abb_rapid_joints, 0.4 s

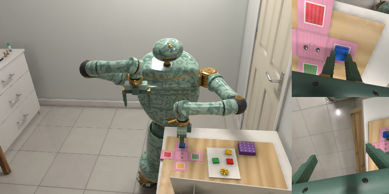R joints 147 37 -93 108 -97 123 -150, 453 -143 236, 0 0 -100, 0 100 0, 110. L joints 108 27 -83 105 -130 119 -56, 516 83 40, 0 0 -100, -100 6 0, 22. Torso joints 142. Base. Camera 1632 53 1005, -85 -11 -52, -9 99 -5
T_ROB_R: MoveAbsJ [147.5,36.9,-93.1,107.9,-97.3,123.3,-149.7], vmax, fine, tool0;
T_ROB_R: g_MoveTo 110.0;
T_ROB_L: MoveAbsJ [107.9,26.8,-82.9,105.3,-130.0,119.2,-55.6], vmax, fine, tool0;
T_ROB_L: g_MoveTo 21.9;
Set_torso [142.5];
Set_base [0.0,0.0,0.0];

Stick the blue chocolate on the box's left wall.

T_ROB_L: MoveAbsJ [107.4,26.8,-83.1,105.4,-130.3,118.8,-55.3], vmax, fine, tool0;
T_ROB_L: g_MoveTo 13.0;
Set_base [0.0,-0.2,0.0];
